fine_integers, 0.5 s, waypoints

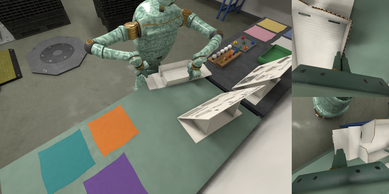R 372 -246 68, 6 38 -92, -2 92 38, 0. L 522 69 39, -6 1 -100, 99 -16 -6, 2. Base. Camera 1005 -571 818, -51 26 -82, 45 89 0
37158,-24586,6756,-152,30183,6035,0,52178,6918,3873,-23584,-20066,576,216,0,0,0

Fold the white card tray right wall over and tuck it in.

36233,-26489,3937,2610,30211,6820,21,52195,6924,3856,-23579,-20087,536,0,5,11,0
